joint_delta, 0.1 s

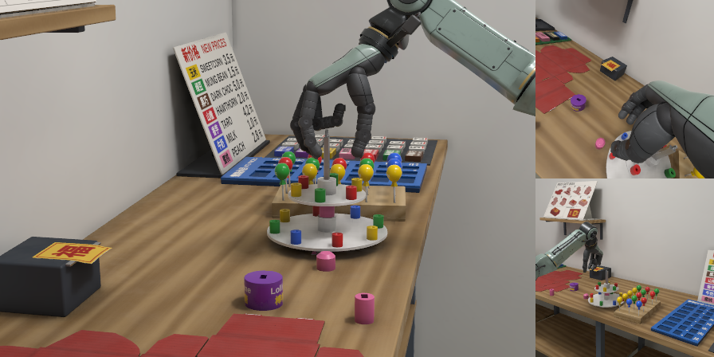R joints 13 15 108 27 -93 -15, 612 1 1039, -8 24 -97, 97 26 -1, 44, tips 19 24 149, 31 87 150, 8 88 150, -14 48 79. Torso joints 777. Base. Camera 317 1330 1324, 28 -93 -24, -96 -29 -2

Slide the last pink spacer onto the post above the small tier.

R428446549431544546499t500500500i500500500m500500500r500500500
